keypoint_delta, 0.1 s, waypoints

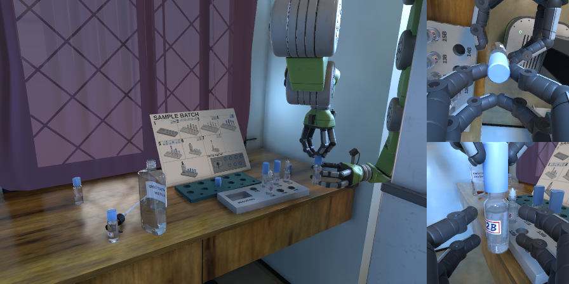R 367 355 934, -99 0 -15, -15 0 99, 43, tips 19 -29 147, 18 30 146, -18 29 147, -18 -29 146. L 344 275 921, 1 100 -1, 60 -1 -80, 17, tips 19 17 147, 18 -16 147, -18 -6 143, -18 5 143. Base. Camera 1206, 0 25 97, 100 -1 0

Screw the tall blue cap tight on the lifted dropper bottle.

R500500499498501507501501498t500499500i500500500m500501500r500500500 L501499502492501511509501487t500484493i502524490m500513493r500487493 B500500500
